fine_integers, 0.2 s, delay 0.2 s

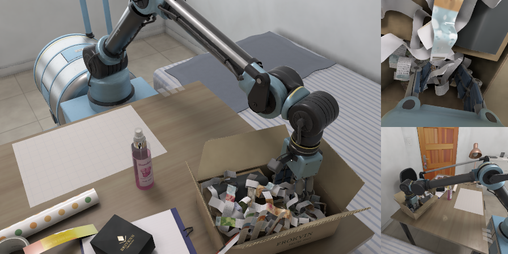R 1124 125 792, 0 0 -100, -96 27 0, 66. Camera 1433 -393 1468, -63 43 -64, 56 83 0
112437,12466,79161,-18929,25067,-92,6646

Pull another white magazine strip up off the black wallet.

113312,12242,78909,-18917,25050,-113,1940
